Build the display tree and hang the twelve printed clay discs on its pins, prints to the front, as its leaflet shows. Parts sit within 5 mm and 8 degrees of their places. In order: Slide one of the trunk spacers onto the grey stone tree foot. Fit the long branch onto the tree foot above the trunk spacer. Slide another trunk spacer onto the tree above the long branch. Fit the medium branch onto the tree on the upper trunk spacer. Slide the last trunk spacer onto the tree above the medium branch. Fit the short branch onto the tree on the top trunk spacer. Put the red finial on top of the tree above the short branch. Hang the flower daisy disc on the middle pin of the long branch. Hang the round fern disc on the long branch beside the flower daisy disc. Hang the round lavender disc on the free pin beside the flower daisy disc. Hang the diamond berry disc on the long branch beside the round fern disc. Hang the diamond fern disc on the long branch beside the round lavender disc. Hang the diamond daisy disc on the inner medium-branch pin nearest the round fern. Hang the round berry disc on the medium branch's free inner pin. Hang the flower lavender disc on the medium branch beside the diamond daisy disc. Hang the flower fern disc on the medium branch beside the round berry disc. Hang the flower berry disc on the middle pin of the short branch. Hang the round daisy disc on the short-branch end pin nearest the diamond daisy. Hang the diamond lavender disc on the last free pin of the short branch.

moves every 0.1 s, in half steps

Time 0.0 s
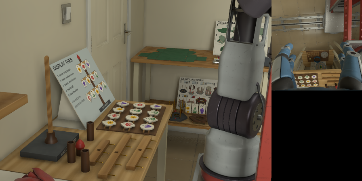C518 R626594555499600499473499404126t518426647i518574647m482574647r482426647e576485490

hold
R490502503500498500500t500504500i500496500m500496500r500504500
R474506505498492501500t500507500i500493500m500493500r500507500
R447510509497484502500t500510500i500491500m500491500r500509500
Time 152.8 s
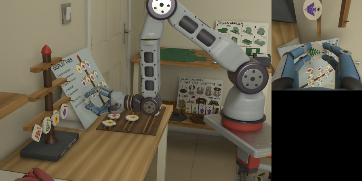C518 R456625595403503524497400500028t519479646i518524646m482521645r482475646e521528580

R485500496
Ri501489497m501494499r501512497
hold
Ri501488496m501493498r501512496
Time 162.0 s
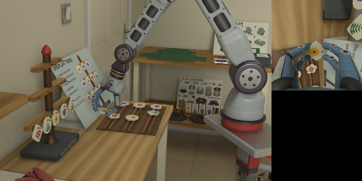C518 R470634594462592501411463525032t519475646i518523646m482523646r482475646e550501588

R486460451505500541500
R484460447507500540500
R484460445507500540500
R483462443507500540500
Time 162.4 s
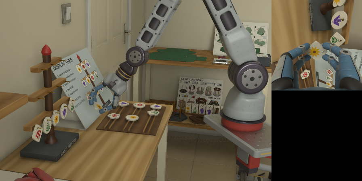C518 R466626584438579505424439523032t519475646i518523646m482523646r482475646e556497582

R483462440509498538500
R482464441511498539500
R480464440511498539500
R479464441511498539500
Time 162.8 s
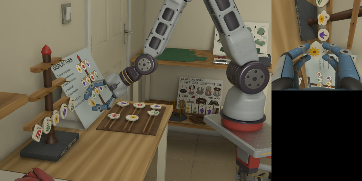C518 R461617572420559510443419517032t519475646i518523646m482523646r482475646e557497575

R477464442513500538500
R476466443514502539500
R473468443514502539500
R470470445514504539500
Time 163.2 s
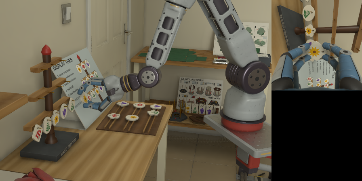C518 R456610561407534515467406508032t519475646i518523646m482523646r482475646e552501565

R468472449513506538500
R463476450513506538500
R460476453512508536500
R455482459508508531500
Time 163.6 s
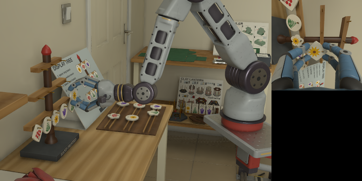C518 R448604551403509522491400501032t519475646i518523646m482523646r482475646e544510554

R457488472504506522500
R467498485502502513500
hold
R496500498
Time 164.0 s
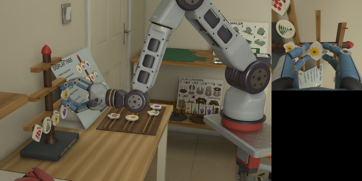C518 R442603549403500524500400499032t519475646i518523646m482523646r482475646e538516550

R500498500498500501500
hold
hold
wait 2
R491506492
